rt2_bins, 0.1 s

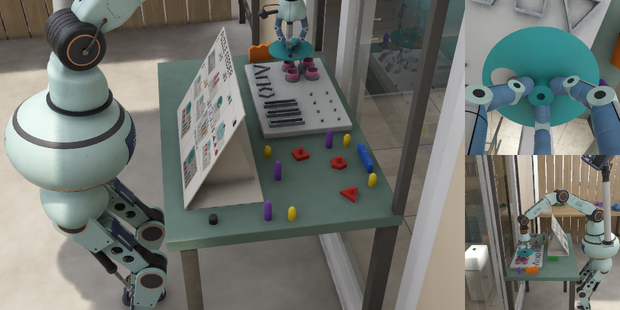R 560 259 125, 0 0 -100, 29 96 1, 21, tips 0 -19 146, 15 9 146, -17 9 146. Base. Camera 219 -1295 978, 7 77 -63, 99 -12 -3

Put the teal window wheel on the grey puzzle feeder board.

0 134 127 124 128 128 128 244 128 128 128 128 128 128 128 128 128 128 128 128
